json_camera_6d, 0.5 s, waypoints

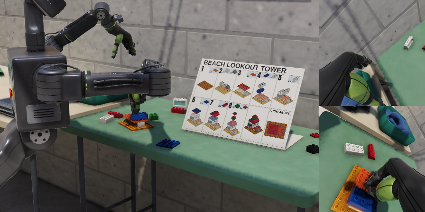R -95 25 1923, 0 96 26, -47 -23 85, 0, tips 14 41 124, 24 48 125, 6 51 126, -10 40 60, -21 40 54. L -160 -233 2145, 1 97 25, -72 18 -67, 96, tips 15 12 123, 21 -106 124, 4 -106 125, -13 -107 122, -28 -104 102. Base. Camera 564, -1 -97 -25
{"right": {"position": [-0.095, 0.025, 1.923], "rotation": [-0.882, 0.125, -0.455, -0.471, -0.231, 0.851], "gripper": 0.000, "thumb": [0.014, 0.041, 0.124], "index": [0.024, 0.048, 0.125], "middle": [0.006, 0.051, 0.126], "ring": [-0.010, 0.040, 0.060], "little": [-0.021, 0.040, 0.054]}, "left": {"position": [-0.160, -0.233, 2.145], "rotation": [0.694, 0.179, -0.698, -0.720, 0.181, -0.670], "gripper": 0.096, "thumb": [0.015, 0.012, 0.123], "index": [0.021, -0.106, 0.124], "middle": [0.004, -0.106, 0.125], "ring": [-0.013, -0.107, 0.122], "little": [-0.028, -0.104, 0.102]}, "base": [0.000, 0.000, 0.000]}

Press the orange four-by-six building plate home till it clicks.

{"right": {"position": [-0.095, 0.034, 1.925], "rotation": [-0.882, 0.129, -0.454, -0.472, -0.227, 0.852], "gripper": 0.000, "thumb": [0.014, 0.046, 0.123], "index": [0.024, 0.050, 0.125], "middle": [0.006, 0.049, 0.124], "ring": [-0.010, 0.041, 0.062], "little": [-0.021, 0.039, 0.056]}, "left": {"position": [-0.160, -0.233, 2.145], "rotation": [0.694, 0.179, -0.698, -0.720, 0.181, -0.670], "gripper": 0.096, "thumb": [0.015, 0.012, 0.123], "index": [0.021, -0.106, 0.124], "middle": [0.004, -0.106, 0.125], "ring": [-0.013, -0.107, 0.122], "little": [-0.028, -0.104, 0.102]}, "base": [0.000, 0.000, 0.000]}
